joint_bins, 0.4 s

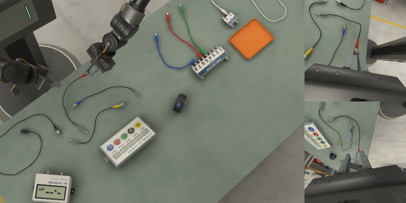R joints 132 9 -120 135 -25 -9 -73, 370 27 198, 15 51 -85, -94 -19 -28, 30. L joints -62 133 40 136 -24 5 83, 367 175 94, -5 -57 -82, -99 -5 10, 13. Torso joints 714. Camera 1001 -91 1748, -22 23 -95, 57 82 6

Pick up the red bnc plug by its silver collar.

128 127 128 127 128 128 128 69 118 143 140 118 174 145 144 0 128
